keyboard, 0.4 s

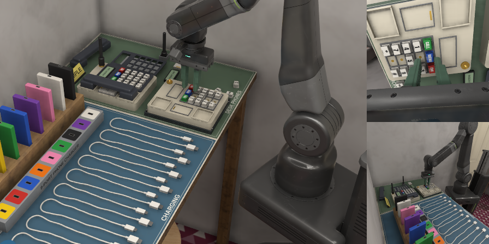R 52 947 1347, 0 100 -1, -90 0 44, 23. Base. Camera 1013, 2 63 78, 100 -3 0

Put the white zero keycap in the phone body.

> d44 r3 w15 e32
